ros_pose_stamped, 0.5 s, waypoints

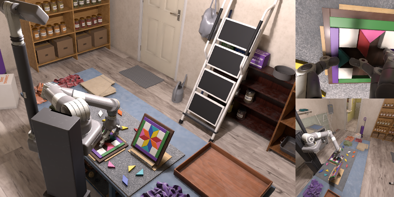R 452 1 44, -6 2 -100, -90 44 6, 27, tips 0 -27 158, 30 115 165, 0 23 160, -30 114 165. Base. Camera -903 -674 1435, 79 25 -57, 34 -94 6
pose: {position: {x: 0.4520, y: 0.0012, z: 0.0443}, orientation: {x: 0.530, y: -0.848, z: -0.025, w: 0.017}}
gripper: {position: 0.0266}
thumb: {thumb_x: 0.0000, thumb_y: -0.0274, thumb_z: 0.1584}
index: {index_x: 0.0303, index_y: 0.1148, index_z: 0.1646}
middle: {middle_x: 0.0000, middle_y: 0.0225, middle_z: 0.1598}
ring: {ring_x: -0.0303, ring_y: 0.1141, ring_z: 0.1651}
base: {forward: 0.0000, left: 0.0000, turn_left: 0.000}

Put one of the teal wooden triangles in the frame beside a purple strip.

pose: {position: {x: 0.4520, y: 0.0012, z: 0.0463}, orientation: {x: 0.532, y: -0.846, z: -0.025, w: 0.017}}
gripper: {position: 0.0304}
thumb: {thumb_x: 0.0000, thumb_y: -0.0304, thumb_z: 0.1584}
index: {index_x: 0.0303, index_y: 0.1144, index_z: 0.1649}
middle: {middle_x: 0.0000, middle_y: 0.0245, middle_z: 0.1599}
ring: {ring_x: -0.0303, ring_y: 0.1139, ring_z: 0.1654}
base: {forward: 0.0008, left: 0.0000, turn_left: 0.000}
